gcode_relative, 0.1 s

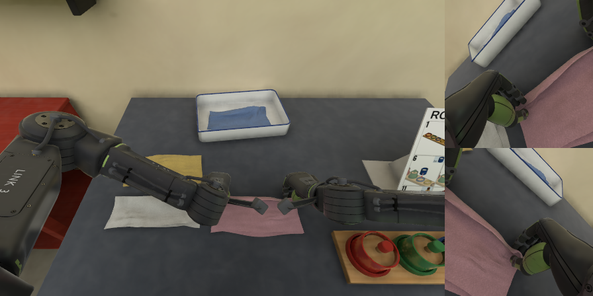R 368 -197 15, 0 1 -100, 99 14 0, 10, tips 14 32 124, 21 57 126, 4 57 125, -13 55 122, -27 56 109. L 368 -1 16, 1 0 -100, -99 12 -1, 10, tips 14 -29 125, 21 -52 126, 4 -56 126, -13 -51 122, -28 -55 109. Base. Head 0 50. Camera 99 -2 571, 64 0 -77, 0 -100 0

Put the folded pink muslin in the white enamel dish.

T1 G91 G1 X-0.5 Y0.0 Z0.1 A0.0 B0.0 C0.0 S1.6
T1 M100 (thumb) 0.1 1.2 0.1
T1 M100 (index) 0.0 -1.5 0.2
T1 M100 (middle) 0.0 -1.0 0.2
T1 M100 (ring) 0.0 -1.6 0.0
T2 G91 G1 X-0.6 Y0.1 Z0.4 A0.0 B0.0 C0.0 S5.9
T2 M100 (thumb) 0.2 -5.0 -1.2
T2 M100 (middle) 0.0 1.7 -0.2
T2 M100 (little) -0.1 1.1 0.0
